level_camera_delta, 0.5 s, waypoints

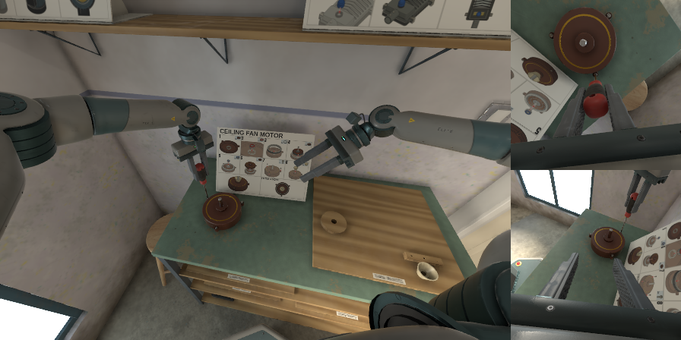R 148 438 441, -78 62 -10, -13 0 99, 60. L -210 541 520, -1 100 -1, -73 -1 -68, 33. Base. Camera 1588, 0 70 71, 100 0 0

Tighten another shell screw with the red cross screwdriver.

R500500500 L498504500500643499490 B500500500
